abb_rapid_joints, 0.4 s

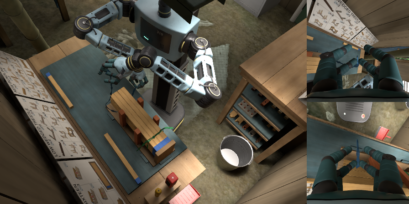R joints 95 14 -115 130 72 -66 24, 258 6 157, 7 8 -99, -11 99 7, 26, tips 19 -21 131, 19 21 131, -19 9 127, -19 -9 128. L joints 93 45 -63 116 -94 64 -1, 486 11 506, 48 -65 -59, 1 -67 75, 26, tips 18 21 131, 19 -21 131, -19 -8 127, -19 9 128. Torso joints 831. Base. Camera 899 541 1414, -42 -27 -87, -62 79 5
T_ROB_R: MoveAbsJ [95.5,13.7,-114.9,129.9,72.0,-66.4,23.6], vmax, fine, tool0;
T_ROB_R: g_MoveTo 25.7;
T_ROB_R: Set_thumb [18.8,-20.7,131.4];
T_ROB_R: Set_index [18.6,21.3,131.2];
T_ROB_R: Set_middle [-18.6,9.3,127.4];
T_ROB_R: Set_ring [-18.6,-8.7,127.7];
T_ROB_L: MoveAbsJ [93.1,44.7,-63.1,116.1,-93.5,64.2,-0.7], vmax, fine, tool0;
T_ROB_L: g_MoveTo 25.7;
T_ROB_L: Set_thumb [18.5,20.9,130.8];
T_ROB_L: Set_index [18.6,-21.0,131.2];
T_ROB_L: Set_middle [-18.6,-8.5,127.4];
T_ROB_L: Set_ring [-18.6,8.5,127.6];
Set_torso [830.6];
Set_base [0.0,0.0,0.0];

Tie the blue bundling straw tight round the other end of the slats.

T_ROB_R: MoveAbsJ [105.1,27.6,-104.7,137.2,89.0,-67.3,-6.3], vmax, fine, tool0;
T_ROB_R: Set_index [18.6,21.4,131.2];
T_ROB_R: Set_middle [-18.6,3.5,124.7];
T_ROB_R: Set_ring [-18.6,-3.0,125.0];
T_ROB_L: MoveAbsJ [87.4,50.4,-64.3,121.7,-91.3,63.4,1.3], vmax, fine, tool0;
T_ROB_L: g_MoveTo 25.4;
T_ROB_L: Set_index [18.6,-20.6,131.1];
T_ROB_L: Set_middle [-18.6,4.4,120.6];
T_ROB_L: Set_ring [-18.6,-4.4,120.8];
